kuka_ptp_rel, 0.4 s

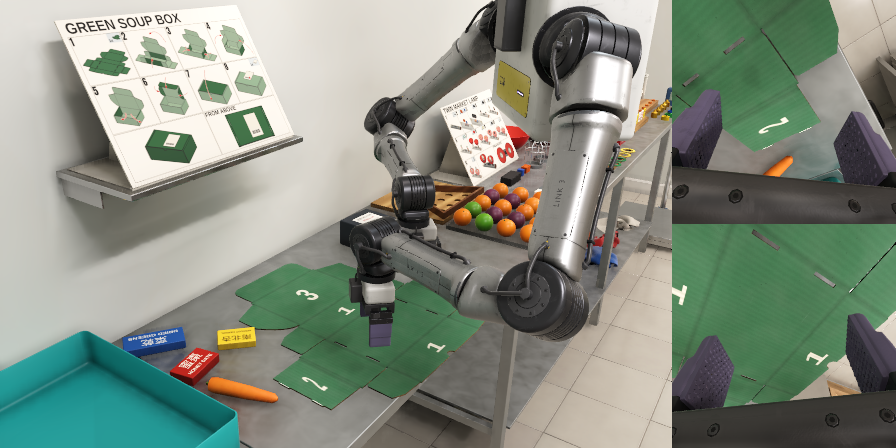R joints 45 28 -103 116 39 -82 5, 255 -63 125, 0 -1 -100, -100 -4 0, 94. L joints 15 35 -51 110 33 -92 58, 355 179 126, 0 0 -100, -10 100 0, 94. Torso joints 622. Base. Camera 446 1192 763, -2 -92 -39, -100 2 0

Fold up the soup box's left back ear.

R: PTP_REL {A1 0.10, A2 0.07, A3 0.05, A4 -0.03, A5 0.07, A6 0.03, A7 -0.11}
L: PTP_REL {A1 0.13, A2 -0.11, A3 0.01, A4 -0.13, A5 0.01, A6 -0.01, A7 -0.05}
SET_base({forward 57.0, left 74.4, turn_left -14.26})
